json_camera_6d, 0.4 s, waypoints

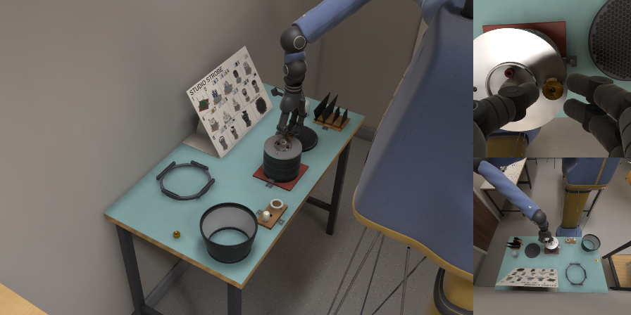R 196 -100 1883, 0 76 65, 62 -51 60, 26, tips 0 -25 177, 15 23 178, -15 24 178. Base. Camera 2070, 0 -76 -65
{"arm": {"position": [0.196, -0.100, 1.883], "rotation": [-0.785, -0.401, 0.472, 0.619, -0.508, 0.599], "gripper": 0.026, "thumb": [0.000, -0.025, 0.177], "index": [0.015, 0.023, 0.178], "middle": [-0.015, 0.024, 0.178]}, "base": [0.000, 0.000, 0.000]}

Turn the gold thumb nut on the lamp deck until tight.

{"arm": {"position": [0.196, -0.099, 1.882], "rotation": [-0.998, 0.043, -0.051, -0.066, -0.645, 0.761], "gripper": 0.026, "thumb": [0.000, -0.025, 0.177], "index": [0.015, 0.023, 0.178], "middle": [-0.015, 0.024, 0.178]}, "base": [0.000, 0.000, 0.000]}
